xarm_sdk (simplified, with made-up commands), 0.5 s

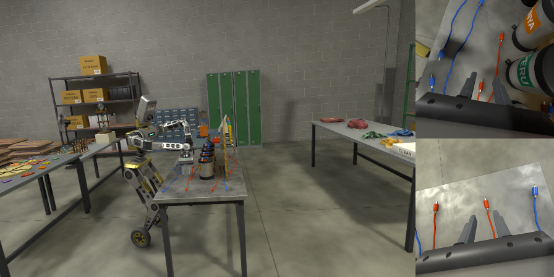R 593 -335 860, 14 -47 -87, -96 -28 0, 36. L 444 130 877, -14 48 -86, 96 29 0, 36. Base. Camera 1360 -1930 1500, -33 92 -21, 94 32 -7
right.set_servo_cartesian([593.0, -335.1, 859.9, 180.0, -29.6, -73.7])
right.set_gripper_position(282)
left.set_servo_cartesian([443.9, 130.4, 876.5, 179.9, -30.2, 106.7])
left.set_gripper_position(281)
base.move(0.0, 0.0, 0.0)

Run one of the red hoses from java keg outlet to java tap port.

right.set_servo_cartesian([603.2, -380.6, 812.4, 180.1, -29.9, -73.6])
left.set_servo_cartesian([454.3, 107.1, 812.4, 179.9, -30.2, 106.7])
